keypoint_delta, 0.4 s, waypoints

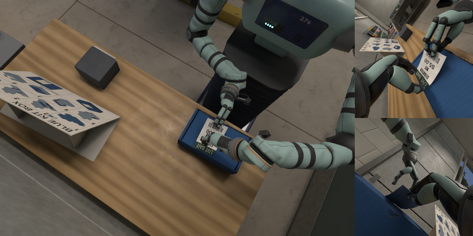R 167 760 217, -43 38 -82, -18 -92 -34, 0, tips 12 36 103, 17 42 105, 3 44 104. L 150 748 143, -2 100 -4, 86 0 -51, 40, tips 13 -13 105, 18 -65 106, 3 -65 105. Base. Camera 1732, 4 95 30, 100 -4 0

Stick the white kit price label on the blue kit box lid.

R501505501500506503500507502t504519491i499481490m501493496 L482531511504501497496500502t500500500m500501500 B500500500
